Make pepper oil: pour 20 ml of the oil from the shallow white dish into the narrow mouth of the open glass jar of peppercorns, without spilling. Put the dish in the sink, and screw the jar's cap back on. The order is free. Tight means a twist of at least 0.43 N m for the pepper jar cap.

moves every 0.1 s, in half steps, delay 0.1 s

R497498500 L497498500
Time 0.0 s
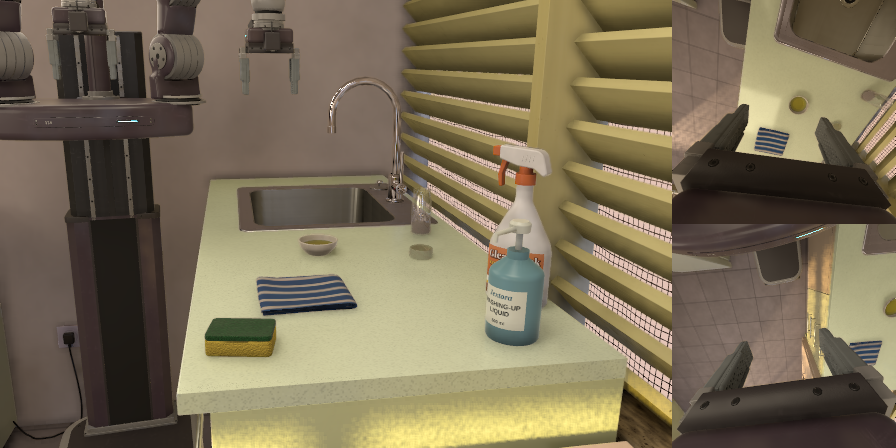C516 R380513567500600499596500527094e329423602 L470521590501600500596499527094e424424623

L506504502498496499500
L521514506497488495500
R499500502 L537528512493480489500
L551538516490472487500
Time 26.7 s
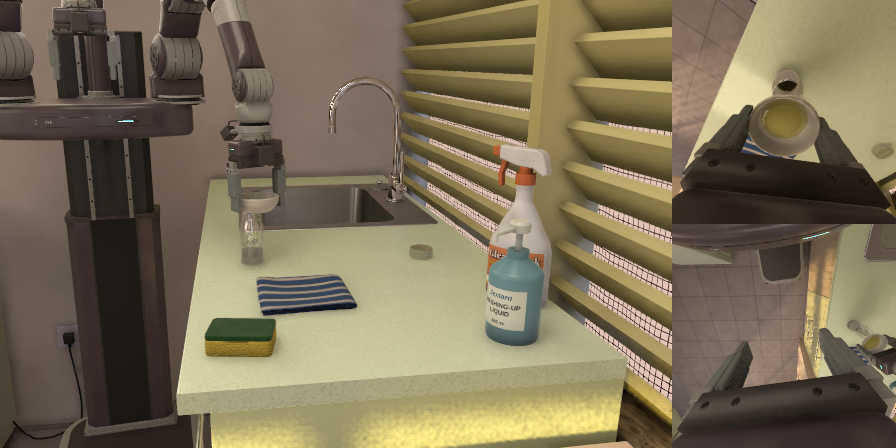C516 R380513567500600500592501538094e329423602 L467574548502600497583500556083e440463586

R499498502500440500500 L501492524503496503500
R497498500500414500500 L506492549503492503500
R497500503500398500500 L511494576503484503500
R497498503498394499500 L516498595503478500500
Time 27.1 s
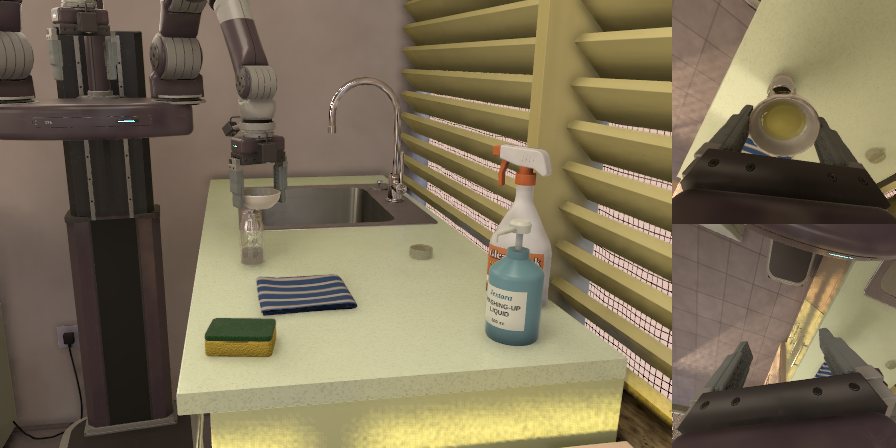C516 R380513567499600500563501577094e329423602 L468573554500600499580501560083e442461591

R497498503498396499500 L518500605501476498500e511482553
R496498502500396500500 L518500605501474498500e513484554
R496500502500394500500 L519500603503470500500e516486554
R497500500500396500500 L519502603503468500500e518488554
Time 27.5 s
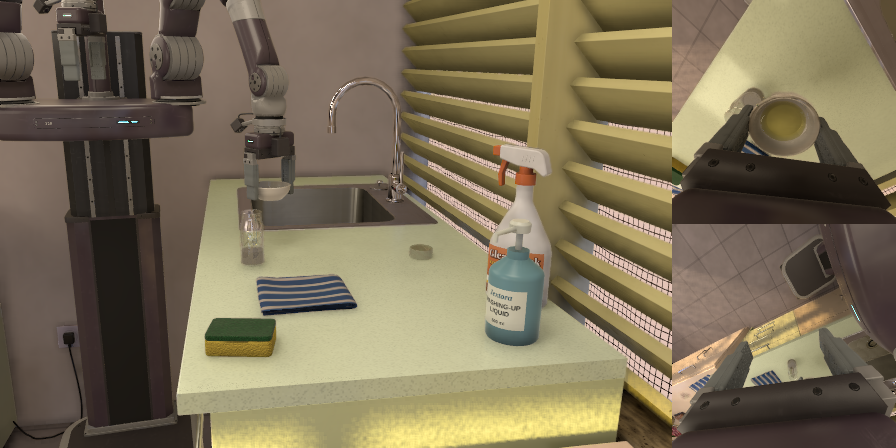C516 R380513567500600499492501600094e329423602 L472573576500600499568500573083e445457602

R497500500500396500500 L519502603501468498500e516490557
R497498500500396500500 L519500603501466498500e516492557
R496498502500408500500 L519500603503464500500e514494555
R499500502498426499500 L519500600503464500500
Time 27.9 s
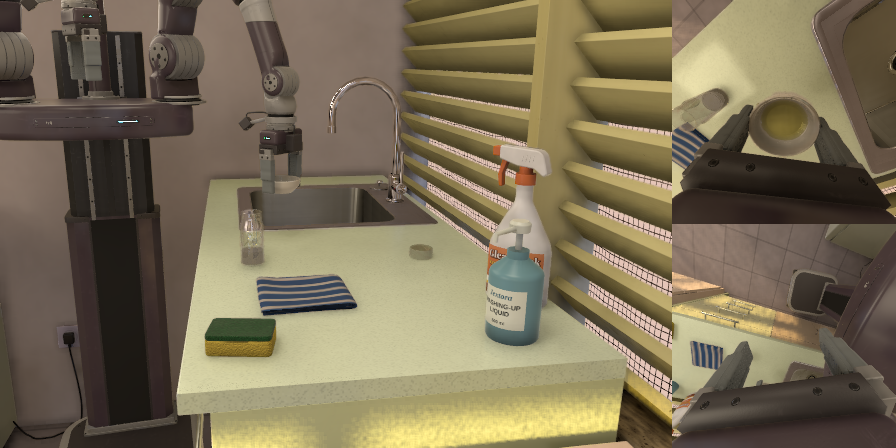C516 R380513567500600500426500568094e329423602 L476574597500600499549501587083e448455614

R508508496495450496500 L517502596501464498500
R520520491492472491500 L517500594501464498500
R533536485489480486500 L517500594503464500500
R544546481485478480500 L518502592503464500500
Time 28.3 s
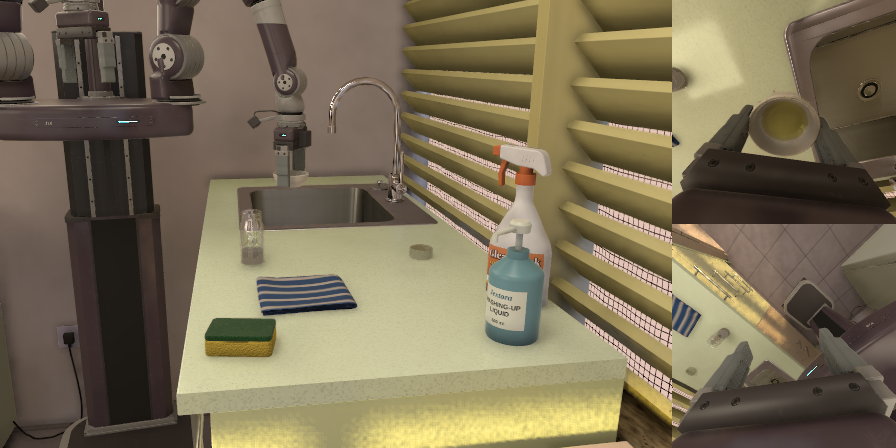C516 R384516566504600496409505540094e332424600 L479574617500600499525501597083e451454625

R550552479482476478500 L518502592503464500500
R552552478481476476500 L517502594501464498500
R550552479479476478500 L517504596501464498500
R550552479479476478500e546514475 L517510596503464500500
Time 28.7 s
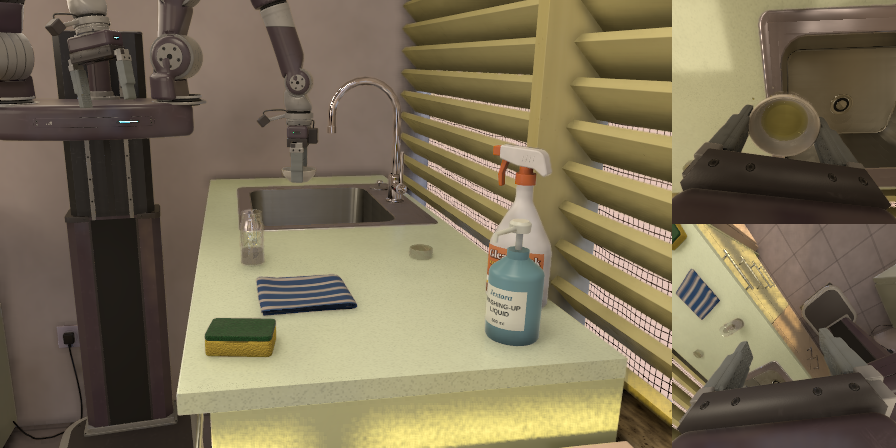C516 R395527562520597487405523522094e339426596 L483575636500600499499501600083e453455637

R552552478478476477500e551518472 L518526595503464500500
R552552478476476478500e555526470 L519542590503468500500
R552552478476478478500e557534471 L515562577501474498500
R553550476475478480500e558542470 L511576563501480498500
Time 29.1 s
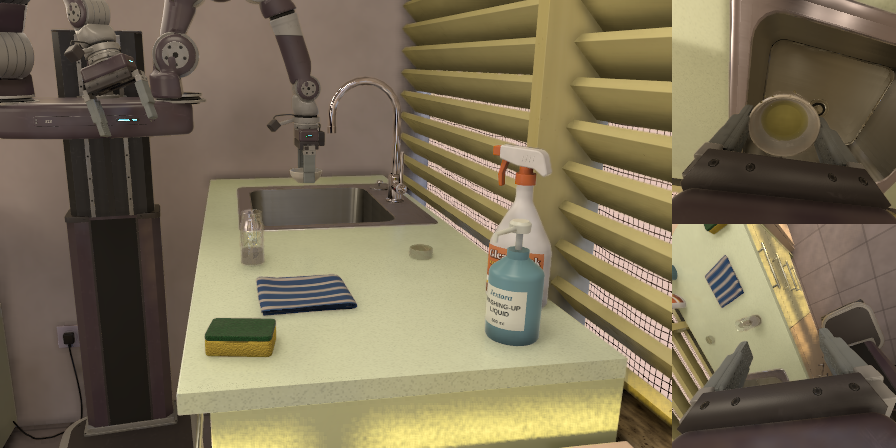C516 R406539558537590478408538500094e350431590 L486582655500600499475500597083e459464648

R550550476474478481500e562548468 L506588543501486498500
R550550476474480481500e565554468 L504596527503492500500
R552552478474480479500e566562466 L500602513
R553552476472480480500e565570468 L497604503501498498500
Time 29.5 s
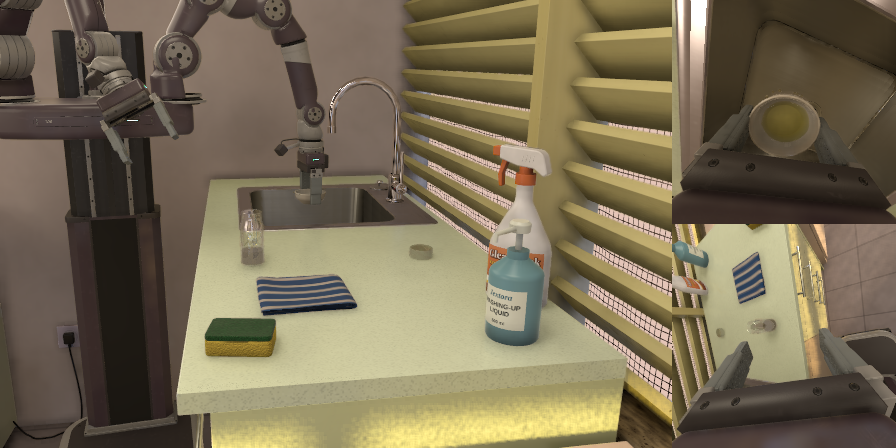C516 R418550553553579470415548478094e363442584 L488601663499600500467500594083e466481655

R552550478471482482500e564576469 L498602499
R553550479470482480500 L498602499
R553552479470484480500 L498602499
R552550478471484482500 L498600499
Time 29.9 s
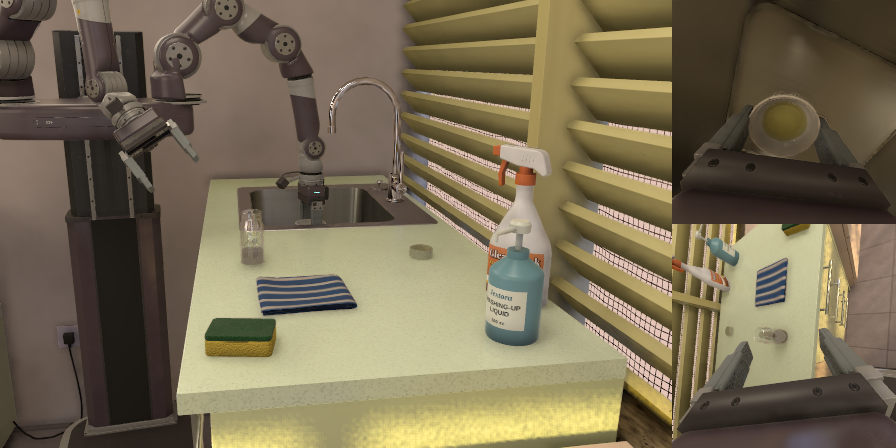C516 R430561549567564463426552457094e376459578 L488623663499600500466500594083e470502656

R552550478470486480500 L497588500
R550550479468486482500 L497572500
R541542484473490486500 L498548499
R530532488479492488500 L498530499
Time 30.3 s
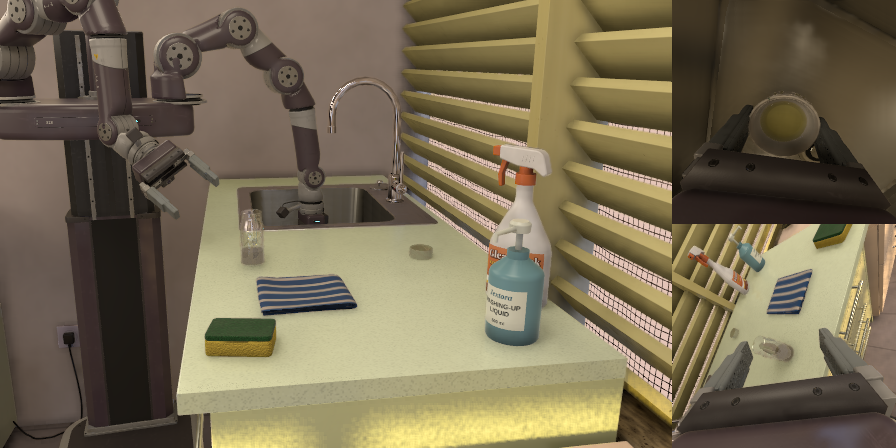C516 R441572545578547459438549439094e384478574 L488641663499600500466500594083e470517656

R515518494 L497514500
R504506498
hold
R499498502498500499500
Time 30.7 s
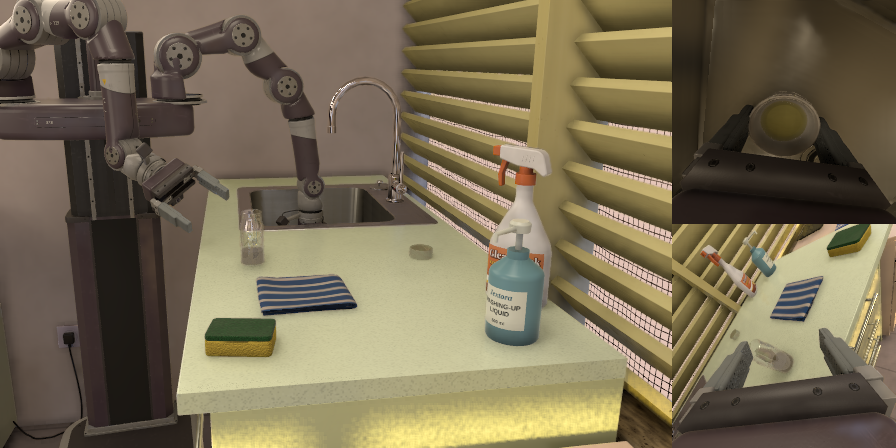C516 R444575544581541458442547434094e385483574 L487644663500600500466500594083e470519656

hold
hold
hold
hold
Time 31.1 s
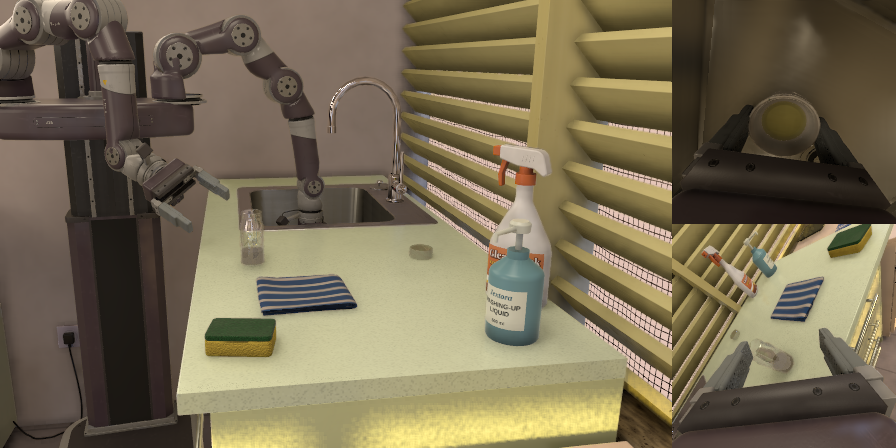C516 R444575544581541458442547433094e385484574 L488644663500600500466500594083e470519656

R496496499
hold
hold
hold
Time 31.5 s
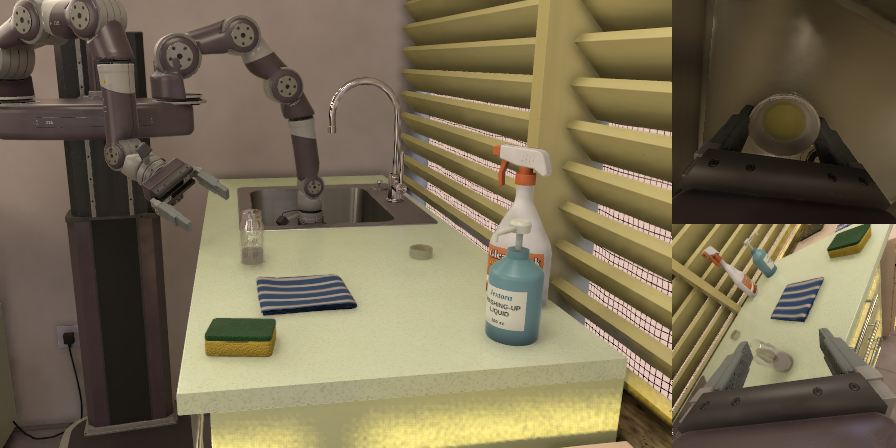C516 R444575544581541458442547433094e385483574 L488644663500600500466500594083e470519656

L498500499
L498504499
L497508500
L497508500
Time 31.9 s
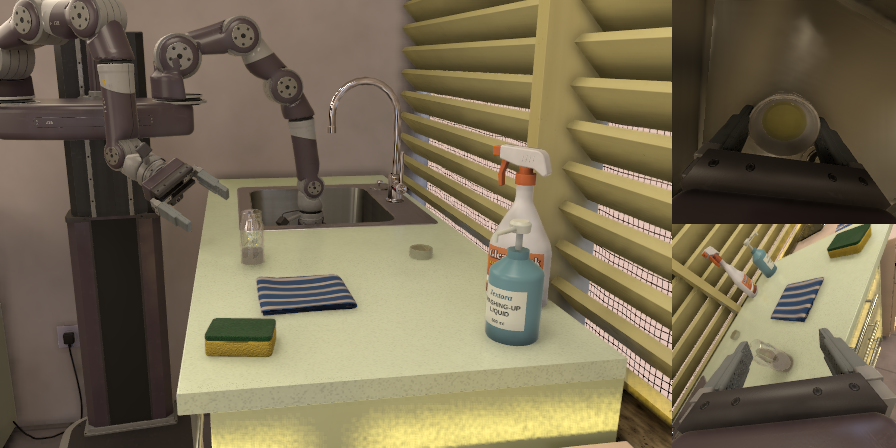C516 R444575544581541458442547433094e385483574 L488645663500600500466500594083e470521656

L497510500
L500510500
L497498500
hold
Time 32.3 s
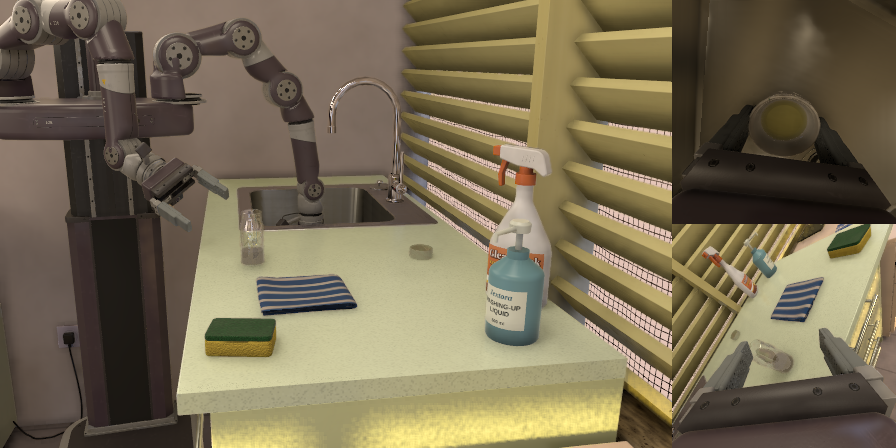C516 R444575544581541458442547433094e385483574 L488646663500600500466500594083e470522656

hold
hold
hold
hold
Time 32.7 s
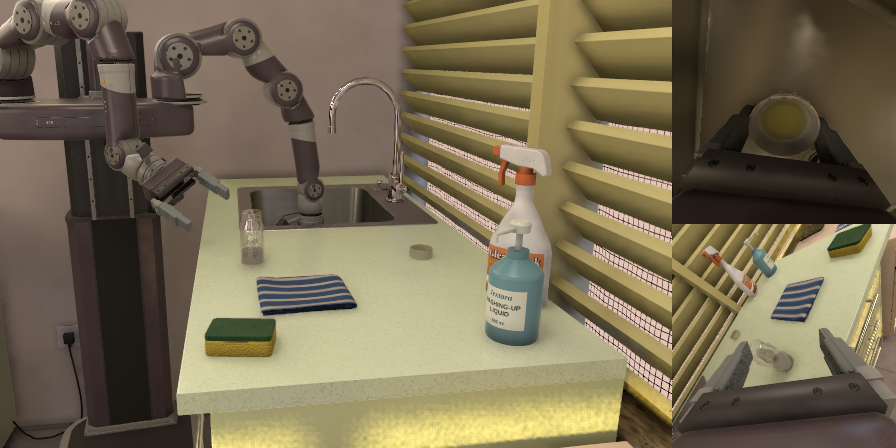C516 R444575544581541458442547433094e385483574 L488646663500600500466500594083e470522656

hold
hold
hold
hold
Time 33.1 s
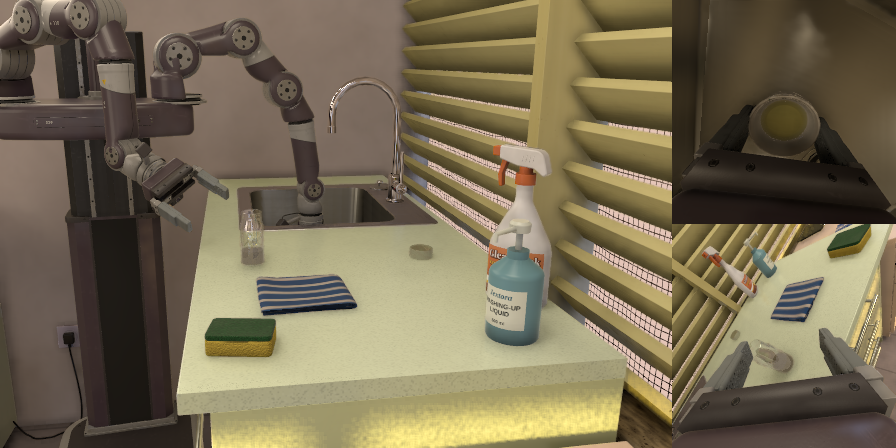C516 R444575544581541458442547433094e385483574 L488646663500600500466500594083e470522656

hold
R499500502499496502500 L500498500500500500511
R500502503497492503500 L500494500
R502506504495486503500 L497474500
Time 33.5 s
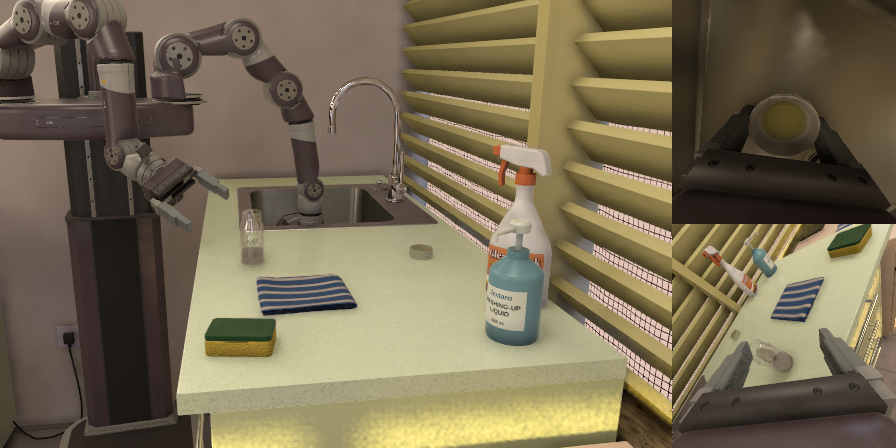C516 R444575544581541459443546432094e385483573 L488646663500600500466500594094e470521656

R502508504495482503500 L497448500
R499508504495480503500 L497420500
R501506506493480502500 L500400500
R502506504493482502500 L500392500
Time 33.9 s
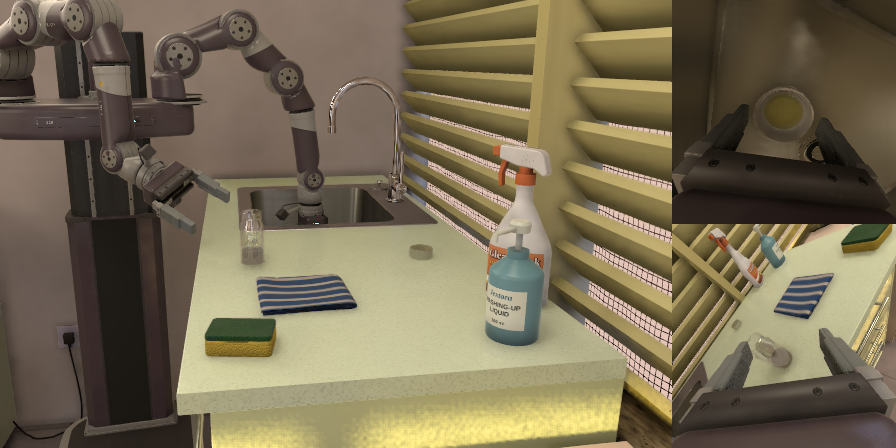C516 R445577545585542468451541424094e383485569 L488634663500600500466500594094e470506656

R502506504493482502500 L497390500
R503506505494480501500 L500390500
R502506507493480499500 L500390497500502500500
R501506506493482499500 L507390488500506500500
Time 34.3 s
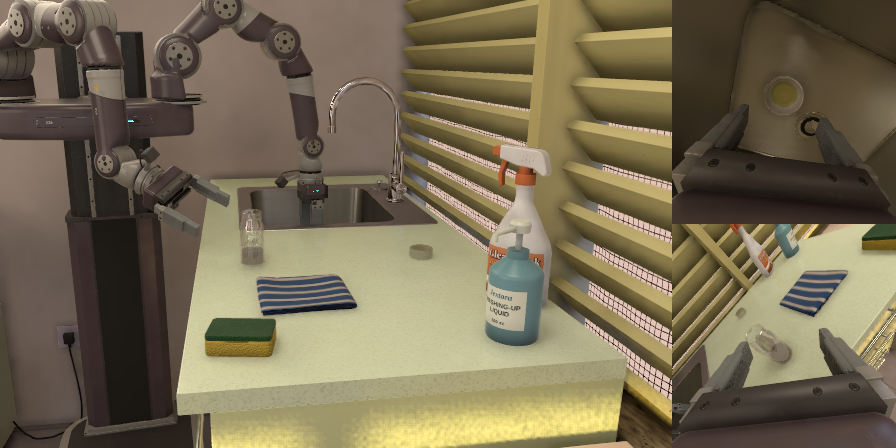C516 R446579546588541478461537415094e382488566 L488611663501600500466500594094e467485655

R502506504493482499500 L513398474500510500500
R502506504491482498500 L525412456501516496500
R502506504491482498500 L538428438501524493500
R502504504493482497500 L549450421502528491500
